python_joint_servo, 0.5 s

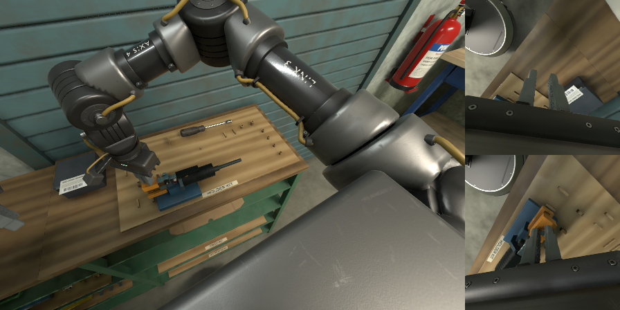R joints 107 -6 -108 92 -70 15 55, 472 34 135, 1 0 -100, 73 69 0, 9. L joints 121 41 -119 118 -72 17 97, 469 297 194, 0 0 -100, 91 40 0, 20. Torso joints 756. Base. Head -30 52. Camera 116 -37 595, 53 -31 -79, -50 -87 0
right.servo_j([1.861, -0.106, -1.889, 1.614, -1.215, 0.265, 0.965])
right.gripper.move(0.009)
left.servo_j([2.116, 0.719, -2.083, 2.056, -1.262, 0.297, 1.694])
left.gripper.move(0.020)
torso.move(0.756)
base.move(0.000, 0.000, 0.000)
head.move(-0.523, 0.905)

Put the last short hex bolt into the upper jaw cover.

right.servo_j([1.853, -0.105, -1.881, 1.607, -1.229, 0.268, 2.161])
right.gripper.move(0.000)
